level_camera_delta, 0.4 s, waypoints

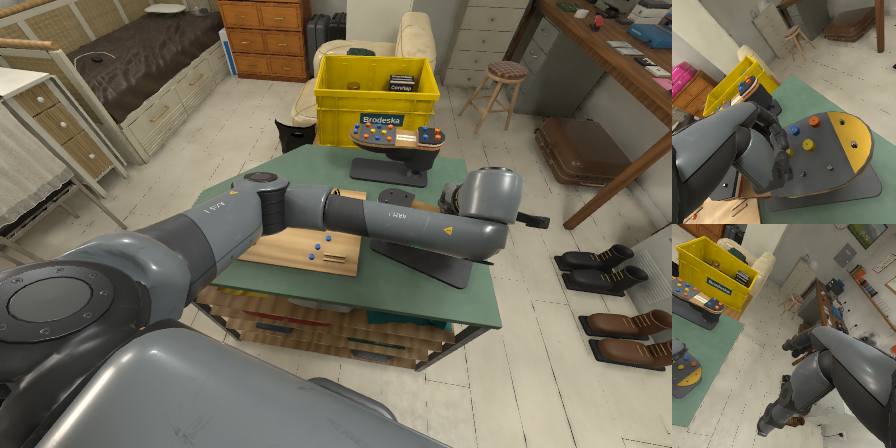R 477 85 229, 0 100 0, 36 0 93, 96, tips 17 -13 122, 29 106 123, 6 107 125, -18 107 121. L 264 463 359, 0 100 1, -24 1 -97, 0, tips 17 -36 107, 24 -52 108, 6 -44 75, -13 -40 66. Base. Head 21 53. Camera 1368, 0 79 61, 100 0 0

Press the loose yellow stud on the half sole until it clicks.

R501501502500500500500 L500515501499500501500t501498499i500502499m500500495r500499495 B500500500
